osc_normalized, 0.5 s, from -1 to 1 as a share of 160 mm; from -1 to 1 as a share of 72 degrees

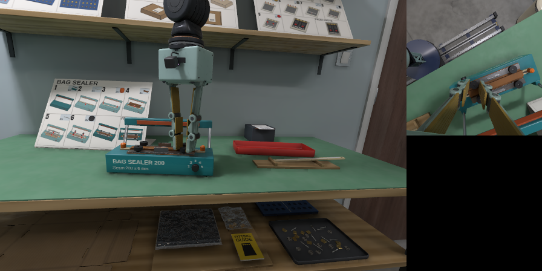R 520 -418 96, 0 0 -100, 80 -61 0, 31. Base. Camera 540 101 237, -14 -96 -23, -99 13 4

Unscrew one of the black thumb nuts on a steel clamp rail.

[0.000, 0.000, 0.000, -0.001, -0.001, -0.598, 0.65, 0.000, 0.000, 0.000]
